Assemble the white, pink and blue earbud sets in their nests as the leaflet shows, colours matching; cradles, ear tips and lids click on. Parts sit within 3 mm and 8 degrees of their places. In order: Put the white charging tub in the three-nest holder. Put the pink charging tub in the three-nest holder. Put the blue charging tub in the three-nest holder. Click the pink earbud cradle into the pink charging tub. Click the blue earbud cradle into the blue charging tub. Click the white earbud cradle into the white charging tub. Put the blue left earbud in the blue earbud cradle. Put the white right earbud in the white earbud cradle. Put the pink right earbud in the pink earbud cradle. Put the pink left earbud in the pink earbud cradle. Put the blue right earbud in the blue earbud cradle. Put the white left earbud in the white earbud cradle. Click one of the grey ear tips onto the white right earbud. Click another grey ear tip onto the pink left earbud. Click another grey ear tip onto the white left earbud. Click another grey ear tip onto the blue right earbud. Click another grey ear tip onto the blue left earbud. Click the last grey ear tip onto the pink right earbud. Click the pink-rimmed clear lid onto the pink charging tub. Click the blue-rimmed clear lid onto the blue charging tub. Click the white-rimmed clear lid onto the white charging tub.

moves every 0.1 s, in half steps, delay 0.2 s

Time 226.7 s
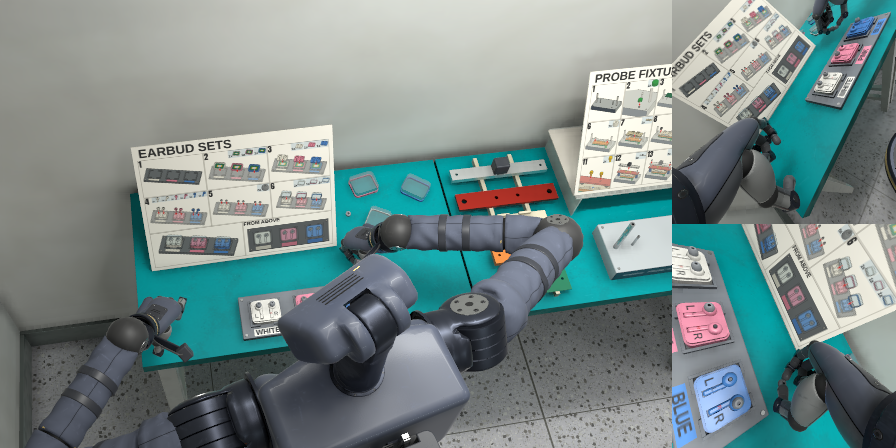C560 R544907453516598486428521565001t517534606i518556608m506544568r490541561l478541555e631832435 L447896408500600500467500406032t516486608i516421609m506457574r490460566l479461560e405843313

R481484446495502496500
R489490465
R495496482498502501500
R499500494
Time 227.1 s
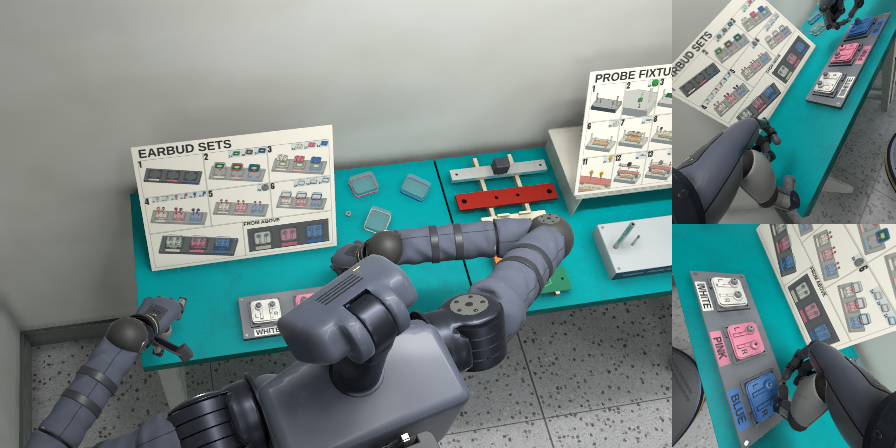C560 R540903442518597484429524566001t517534606i518556608m506544568r490541561l478541555e629834437 L447896408500600500467500406032t516486608i516421609m506457574r490460566l479461560e405843313

hold
R500500500499500498500
hold
hold
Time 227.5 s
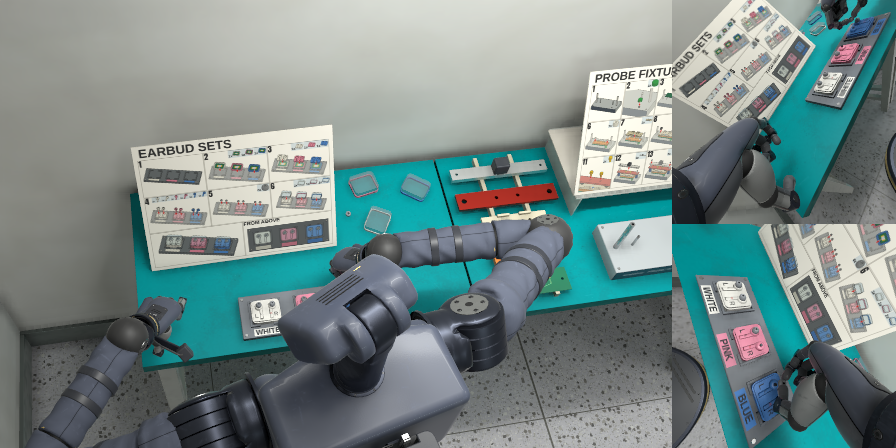C560 R539902440518597483429525566001t517534606i518556608m506544568r490541561l478541555e628835437 L447896408500600500467500406032t516486608i516421609m506457574r490460566l479461560e405843313

hold
R500512500498500497500
R500522500494500494500e487502510
R500522500
